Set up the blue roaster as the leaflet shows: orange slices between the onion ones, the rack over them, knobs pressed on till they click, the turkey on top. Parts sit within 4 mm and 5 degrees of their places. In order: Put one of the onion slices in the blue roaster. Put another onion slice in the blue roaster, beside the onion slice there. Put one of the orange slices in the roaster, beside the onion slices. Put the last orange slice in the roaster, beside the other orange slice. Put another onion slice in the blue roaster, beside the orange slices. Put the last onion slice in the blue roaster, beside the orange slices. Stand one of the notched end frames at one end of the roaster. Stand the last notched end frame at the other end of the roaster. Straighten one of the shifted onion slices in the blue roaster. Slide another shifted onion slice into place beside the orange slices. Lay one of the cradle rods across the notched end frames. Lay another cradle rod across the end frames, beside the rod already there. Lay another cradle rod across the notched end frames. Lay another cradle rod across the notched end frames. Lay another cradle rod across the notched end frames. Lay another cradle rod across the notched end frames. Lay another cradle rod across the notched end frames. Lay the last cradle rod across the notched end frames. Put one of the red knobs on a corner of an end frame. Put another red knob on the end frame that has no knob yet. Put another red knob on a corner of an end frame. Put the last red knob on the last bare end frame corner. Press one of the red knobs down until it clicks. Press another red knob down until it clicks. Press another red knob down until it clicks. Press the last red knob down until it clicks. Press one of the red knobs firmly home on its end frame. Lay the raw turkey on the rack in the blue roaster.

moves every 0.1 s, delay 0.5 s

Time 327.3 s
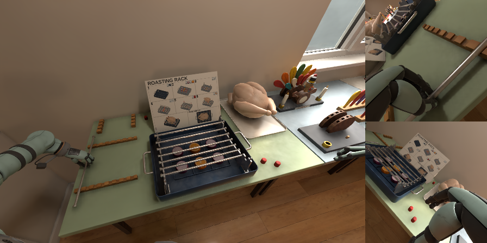C543 R616594298481598501459491591080t512493604i517585605m503585606e630580210 L381653341491600497403491477005t513470604i518453603m503452603e379578276 E516537

L517453493500506499500
L529457488500510499500e490464492
L539468485499513499500e494470495
L546479484498515499500e499481501
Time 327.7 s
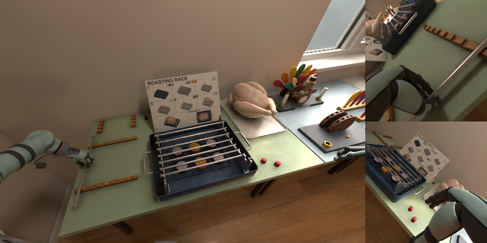C543 R616594298481598501459491591080t512493604i517585605m503585606e630580210 L381650341491600498403490476005t513470604i518452603m503453603e378577275 E516537

L550487483498516499500
L551490482499517498500
L551493480498517498500
L551492482498517499500
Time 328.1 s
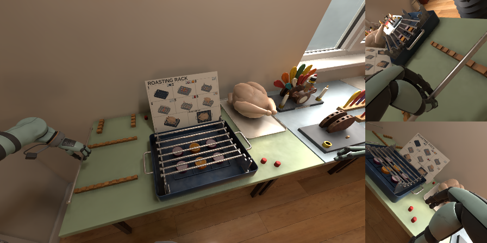C543 R616594298481598501459491591080t512493604i517585605m503585606e630580210 L386635340490600499402490482005t513470604i518452603m503453603e373563271 E516537

L552492484499517498500
L553491486499517498500
L553491487499517499500
L553492489499517499500
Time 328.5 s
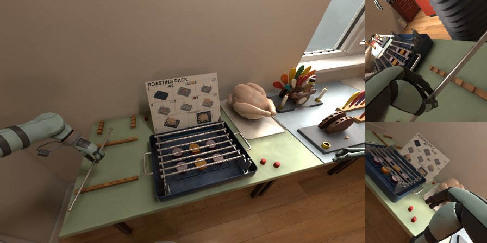C543 R616595298481598501459491591080t512493604i517585605m503585606e630581210 L410629332491600499401491509005t513470604i518452603m503453603e373558272 E516537

L554492490498517498500
L554491492498517498500
L553491494499517499500
L553492496499517499500
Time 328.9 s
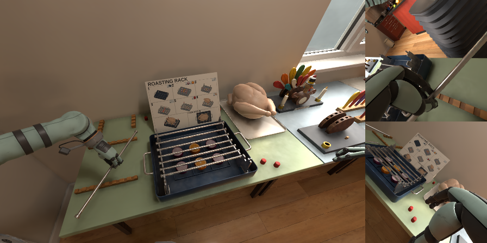C543 R616595298481598501459491591080t512493604i517585605m503585606e630581210 L429626326491600499405492531005t513470604i518452603m503453603e376562278 E516537

L553492498499517498500
L553491500499517498500
L553491501499517499500
L553492502500516499500
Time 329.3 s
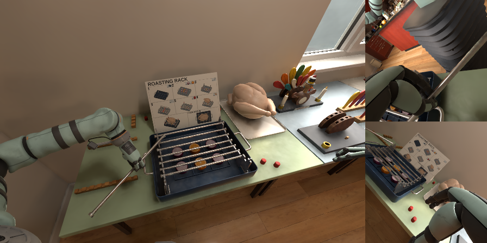C543 R616595298481598501459491591080t512493604i517585605m503585606e630581210 L456623321492600499418494558005t513470604i518452603m503453603e386572291 E516537

L552492503500516498500e558503524
L552492503499517498500
L552492503499516499500
L551495503500516499500
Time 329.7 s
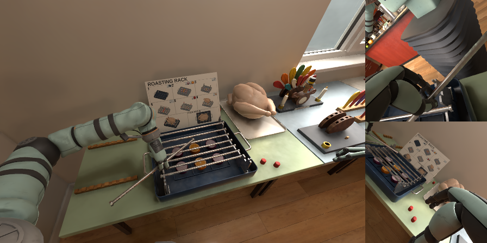C543 R616595298481598501459491591080t512493604i517585605m503585606e630581210 L476621320493600499434496575005t513470604i518452603m503453603e406578307 E516537

L545502502500515498500
L528511501500509498500
L510518500501503499500
L501512500
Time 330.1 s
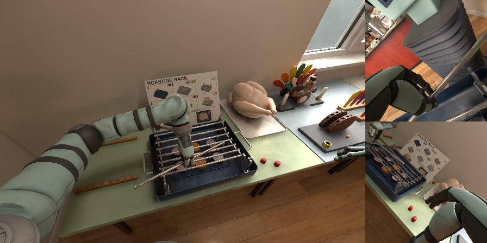C543 R616594297481598501459491591080t512493604i517585605m503585606e630580210 L500617321494600499456498590005t513470604i518452603m503453603e432578318 E516537

L498503500500500499500
hold
hold
L497503500501501497500
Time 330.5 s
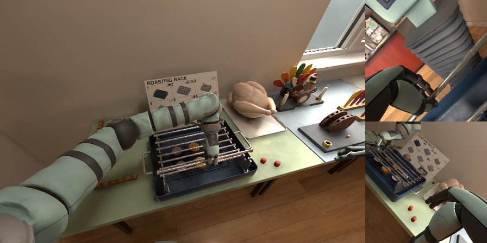C543 R616594297481598501459491591080t512493604i517585605m503585606e629580209 L521619323494600498479500598005t513470605i518452603m503453603e455575319 E516537

L496508501502503495500
L496511500501503496500
L496513500501502497500
L498514500
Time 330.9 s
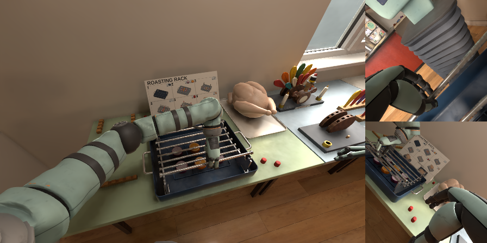C543 R616594297481598501459491591080t512493604i517585605m503585606e630580209 L523622323494600498479500598005t513470605i518452603m503453603e457577317 E516537

L499514499
L499512499
L498511499
L498506498
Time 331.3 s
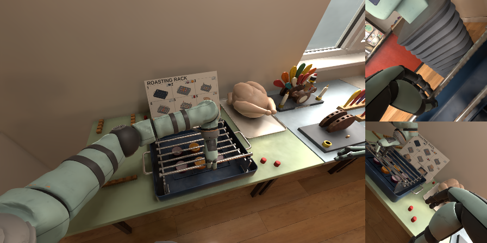C543 R616594297481598501459491591080t512493604i517585605m503585606e629580209 L522625323499600500482500598005t513470605i518452603m503453603e455581316 E516537

hold
hold
hold
R494508508500500499500t500506500i500495500m500496499 Lt500494498i500503499m500502499
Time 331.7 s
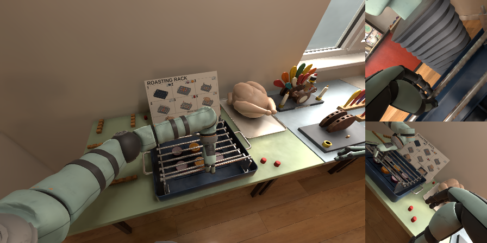C543 R616594297481598501459491591080t512493604i517585605m503585606e629580209 L522633324501600501483499599005t513470605i518452603m503453603e456585314 E516537

R489519519500499497500t500512500i500489500m500490499 L499498500t500501500i500501500m500501500
R484527527500498496500t500512500i500489500m500488500 L499496500i500499500m500499500
R482533532501498496500t500511500i500490500m500488501 L498493500499499500500t500501500i500498500m500498500
R480535535501499496500t500511500i500489500m500488500 L495487501499497500500t500501500i500497500m500497500
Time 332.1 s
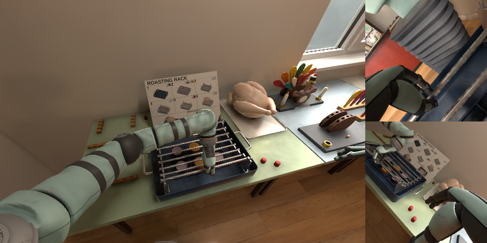C543 R616594297481598501459491591080t512493604i517585605m503585606e629580210 L521635324501600501483499599004t513470604i518452603m503453603e456586314 E516537

R480535535501499495500t500505500i500491500m500495500 L491483501500495500500t500502500
R480535534501498495500t500504500i500496500m500495500 L483484503499489500500t500504500i500497501m500497501
R480536534501498495500t500499500m500499500 L475486506498484500500i500497501m500497501
R480536535501499495500t501509499i500493499m500496499 L472486507497482499500m501497502
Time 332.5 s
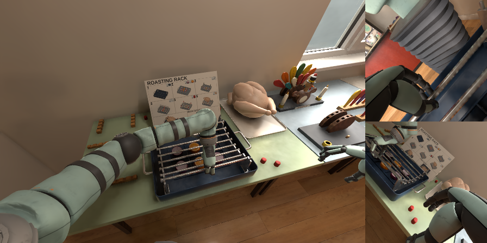C543 R611604307484599500457493590057t513505605i517574606m503575605e627585216 L521634324500600501483499599008t513472605i518451603m503452603e456586314 E516537

R480535535501499495500t500501500i500499500m500498500e472517533 L472487507497481499500i499499501m501497501
R481535534501498495500t500507499i500496499m500497499e470514533 L472487507497481500500i499499501
R482534532501499495500t500499500i500502500m500500501 L473487507497482500500
R487529522501499496500t500499500m500501500 L473487507497482500500
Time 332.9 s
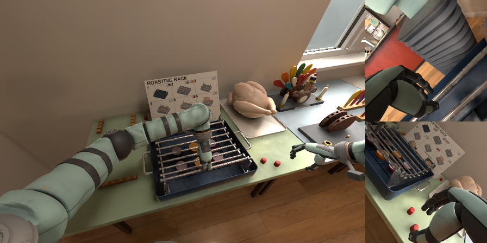C543 R603621322490600500454496589041t513512605i517565606m503566605e620594230 L516628325500600500470500595014t513475605i519448604m503449603e449584316 E516537

R492522512501500497500 L473487506498482500500
R496512504 L473487506498481500500
L473487506497481500500m500500501e471497489
R500499499 L473487507497482500500
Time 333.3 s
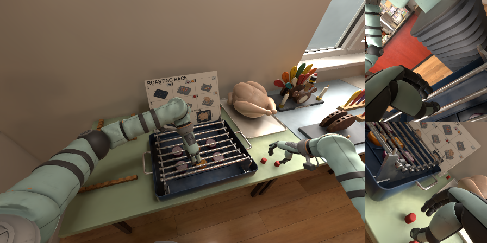C543 R596637338497600499451499587032t513517604i517561605m503563605e609601244 L504623328502600496444504583017t513476605i518446605m503446605e432583315 E516537

L473487507498482500500
L473487507498482500500
L473487507497482500500
L473487506497482500500
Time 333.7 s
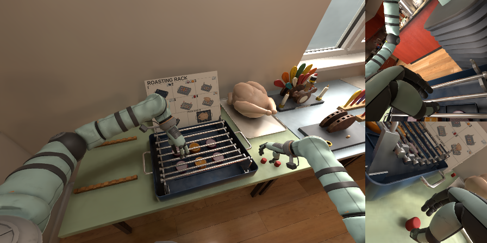C543 R593646343500600500451500587035t513516604i517563605m503564605e602603251 L494618331503600494425506566018t513476605i518446605m504446605e417581311 E516537

L473487506498481500500
L473487506498481500500
L473486506498482500500
L473486506498482500500
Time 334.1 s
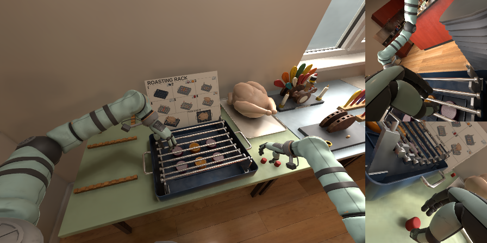C543 R593646343500600500451500587035t513515604i517563605m503564605e602603251 L482613335505600492410508542018t513476605i518446605m504446606e404577305 E516537

L473487507498482500500
L474487507497482500500
L474487506497481500500
L474487506498481500500
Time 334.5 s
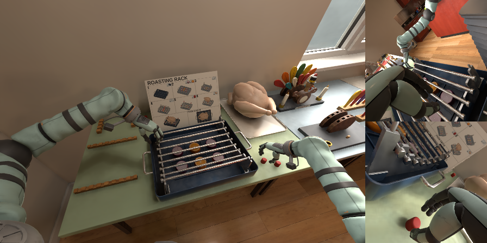C543 R593646343500600500451500587035t513515604i517563605m503564605e603603251 L469607338509599490401510511018t513476605i518446605m504446606e392572298 E516537

L473487506498482500500
L473487506498482500500
L475487505498482500500
L480489504499486500500
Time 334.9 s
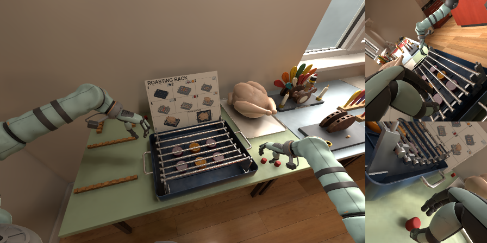C543 R593646343500600500451500587035t513515604i517563605m503564605e603603251 L457601342512599489402510482018t513476605i518446605m504446606e384564290 E516537

L486492503499490500500
L493495501
L498497499
hold
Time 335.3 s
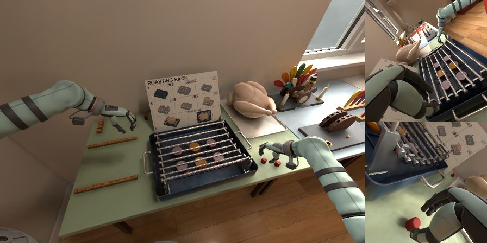C543 R593646343500600500451500587035t513515604i517563605m503564605e603603251 L445596345515598490411509455018t513476605i518446605m504446606e378554281 E516537

hold
hold
hold
hold
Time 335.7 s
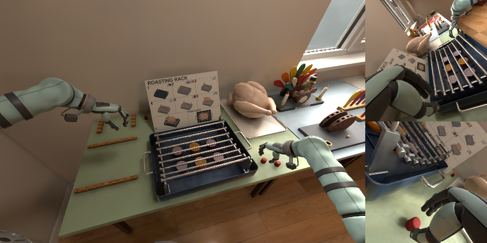C543 R593646343500600500451500587035t513515604i517563605m503564605e603603251 L440594347517598490418509444018t513476605i518446605m504446606e376547277 E516537

L501498497
hold
L500499498
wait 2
R500505499
R500512499
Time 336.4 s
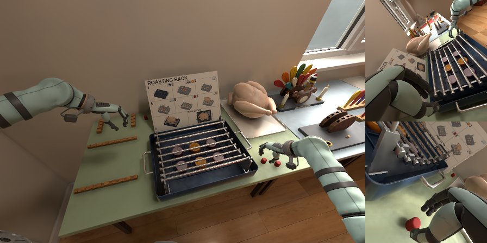C543 R593646343500600500451500587035t513515604i517563605m503564605e603603251 L440594346517598490418508444018t513476605i518446605m504446606e376546277 E516537

R500513499
R501511499
R500506499
hold
